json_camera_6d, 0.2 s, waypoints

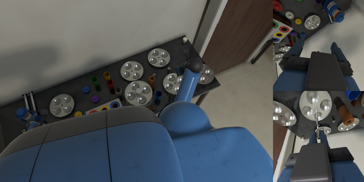R 255 -115 1199, -12 3 99, -94 32 -12, 16. L -437 148 962, -28 -18 94, -86 -39 -33, 94. Base. Camera 1234, -3 -43 -90
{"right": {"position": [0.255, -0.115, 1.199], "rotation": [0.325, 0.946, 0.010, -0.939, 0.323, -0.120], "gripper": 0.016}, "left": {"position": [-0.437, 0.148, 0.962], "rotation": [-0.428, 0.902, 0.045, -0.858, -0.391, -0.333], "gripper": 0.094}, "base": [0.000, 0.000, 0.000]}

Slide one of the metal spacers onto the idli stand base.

{"right": {"position": [0.255, -0.112, 1.208], "rotation": [0.325, 0.946, 0.010, -0.939, 0.324, -0.120], "gripper": 0.000}, "left": {"position": [-0.437, 0.148, 0.962], "rotation": [-0.428, 0.903, 0.045, -0.858, -0.391, -0.333], "gripper": 0.094}, "base": [0.000, 0.000, 0.000]}
